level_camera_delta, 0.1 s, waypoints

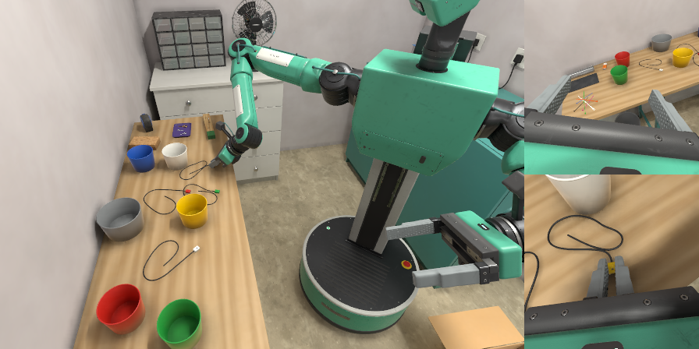R -184 675 862, -68 71 20, 27 -1 96, 11. L 219 370 253, -96 27 0, 11 38 92, 110. Camera 693, 0 65 76, 100 0 0

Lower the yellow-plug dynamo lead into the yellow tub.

R500500499499499499490 L501500500500501500500
